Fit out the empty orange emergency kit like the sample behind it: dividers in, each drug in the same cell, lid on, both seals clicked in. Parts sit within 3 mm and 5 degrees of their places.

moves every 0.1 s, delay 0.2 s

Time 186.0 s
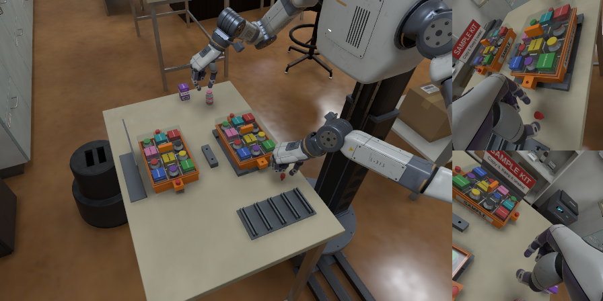C547 R482656472500600500408500460013t515527625i515567625m507544574r490541566l479539560e537646548 L545682398500600500593500463021t515478624i515428625m506457574r490460566l479461560e629626334

L500501500
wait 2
L500504500t500496500i500504500
L500509500
L500512500
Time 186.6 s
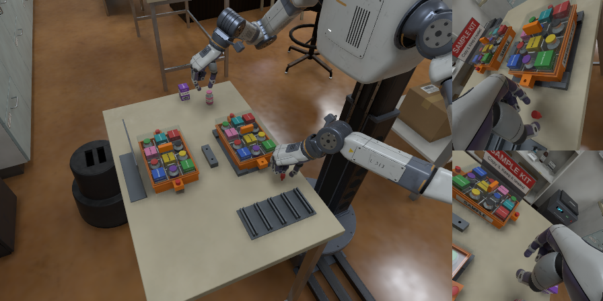C547 R482656472500600500408500460013t515527625i515567625m507544574r490541566l479539560e537646548 L545683398500600500593500463021t515478624i515428625m506457574r490460566l479461560e629627334

L500512500t500497500i500504500
L500508500t500497500
Lt500497500i500504500
Lt500497500i500504500
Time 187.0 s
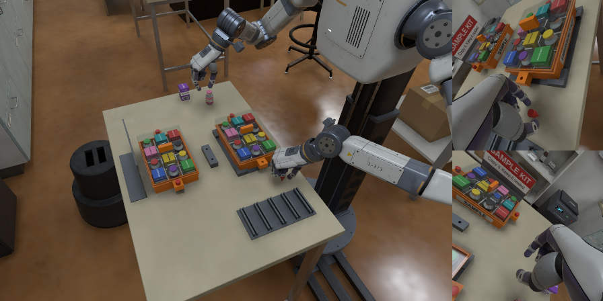C547 R482656472500600500408500460013t515527625i515567625m507544574r490541566l479539560e537646548 L545687398500600500593500463014t515474624i516433625m506457574r490460566l479461560e629628335

Lt500497500i500504500
Lt500497500i500504500
Lt500497500i500504500
Lt500497500i500504500
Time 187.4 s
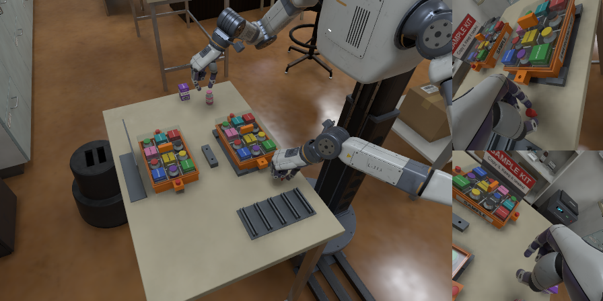C547 R482656472500600500408500460013t515527625i515567625m507544574r490541566l479539560e537646548 L545688398500600500593500463008t515470624i516437625m506457574r490460566l479461560e629628335

Lt499497500i500504500
Lt499500500i500501500
L500499500t501496499i501505498m500500499r500500499l500500499
L500490500t502491497i502510496m500500497r500500497l500500498
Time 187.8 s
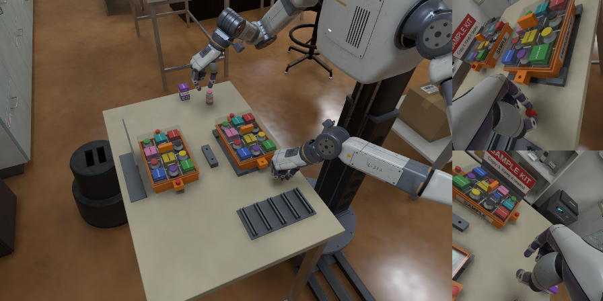C547 R482656472500600500408500460013t515527625i515567625m507544574r490541566l479539560e537646548 L545687398500600500593500463004t515468624i516441626m506457574r490460566l479461560e629628335

L499479501500497500500t502487496i502512496l500500497
L494474503500487500500i502510496m500500497r500500497
L488474507500477501500i502511496m500500497r500500497l501499497
L483478511500471501500m500500497r500500497
